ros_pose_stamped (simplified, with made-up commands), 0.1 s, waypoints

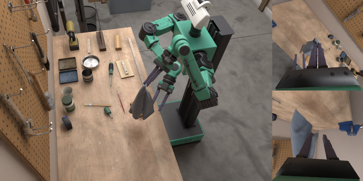R 358 333 1077, 59 63 -51, -73 68 0, 37. L 418 319 1278, 64 22 -73, 68 -60 42, 2. Camera 648 963 2134, -16 -57 -80, -97 23 3
right_pose: {position: {x: 0.3585, y: 0.3328, z: 1.0770}, orientation: {x: -0.346, y: 0.796, z: 0.198, w: 0.456}}
right_gripper: {position: 0.0370}
left_pose: {position: {x: 0.4181, y: 0.3186, z: 1.2777}, orientation: {x: 0.818, y: 0.445, z: 0.359, w: 0.063}}
left_gripper: {position: 0.0023}

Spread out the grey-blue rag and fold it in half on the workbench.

right_pose: {position: {x: 0.3807, y: 0.3572, z: 1.0734}, orientation: {x: -0.348, y: 0.794, z: 0.200, w: 0.456}}
left_pose: {position: {x: 0.4181, y: 0.3186, z: 1.2778}, orientation: {x: 0.818, y: 0.446, z: 0.359, w: 0.064}}
left_gripper: {position: 0.0017}
